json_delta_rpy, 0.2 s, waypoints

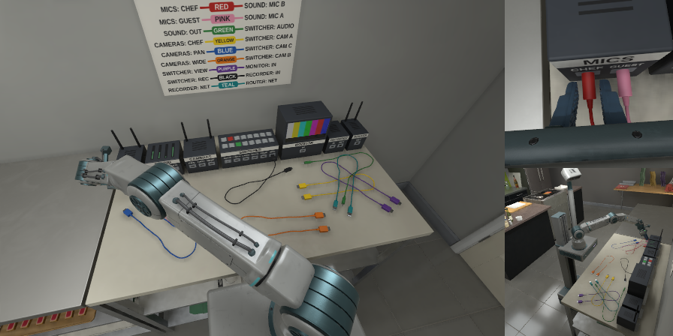R 657 523 53, 58 -1 -82, 0 -100 1, 24. Base. Camera 1 135 737, 66 -13 -74, -20 -98 0

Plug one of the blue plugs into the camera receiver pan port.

{"arm": {"position": {"x": -21.6, "y": -5.8, "z": 30.0}, "rotation": {"roll": -0.2, "pitch": 0.4, "yaw": 0.1}, "grip": 0.29}, "base": {"forward": 0.3, "left": 0.0, "turn_left": 0.0}}
